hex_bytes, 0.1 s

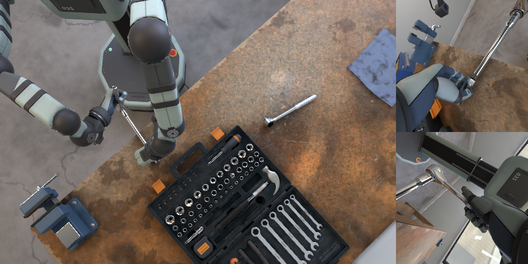R -208 893 209, 86 46 24, -34 15 93, 0, tips 54 81 66, 19 37 49, 4 36 44, -10 35 39. L -162 967 37, 15 99 6, 89 -16 43, 15, tips 14 -26 104, 18 -55 105, 2 -53 105, -11 -49 102. Camera 984, 0 99 11, 100 0 0

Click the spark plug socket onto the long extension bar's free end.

800800800800800800FFF80080080080080080080080080080080080080080C8018287F481AFE3800800800800800800800800800800800800
